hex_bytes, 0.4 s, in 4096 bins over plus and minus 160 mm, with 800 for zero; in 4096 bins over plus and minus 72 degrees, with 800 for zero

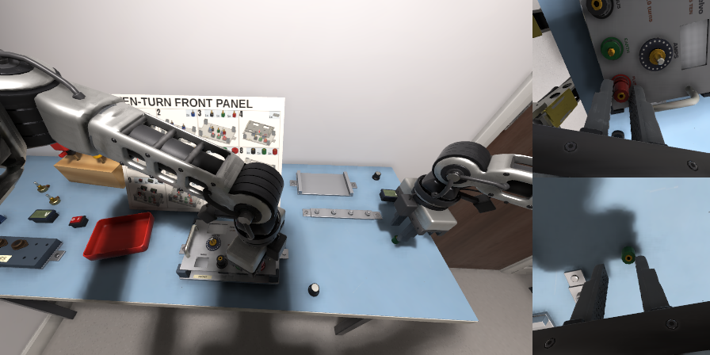R 318 431 248, 0 100 1, -3 1 -100, 30. L -13 406 166, 0 100 0, 49 0 87, 19. Base. Head 0 46. Camera 473, 0 72 70, 100 0 0

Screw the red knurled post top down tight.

800800800800800800B97800800800800800800EAE800800800800800
